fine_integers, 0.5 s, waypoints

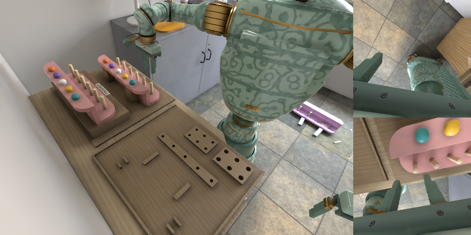R 194 -471 183, 1 0 -100, -36 -93 0, 44. L 498 278 112, 0 0 -100, 0 -100 0, 110. Base. Camera 797 -83 638, -63 -25 -74, -42 91 5
19361,-47085,18332,-30871,5795,-147,4407,49763,27822,11158,-31414,-15,12,11000,0,0,0

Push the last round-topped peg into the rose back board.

26589,-41652,21378,-30860,5782,-109,5035,49791,27809,11111,-31418,-5,19,11000,-1,-1,1
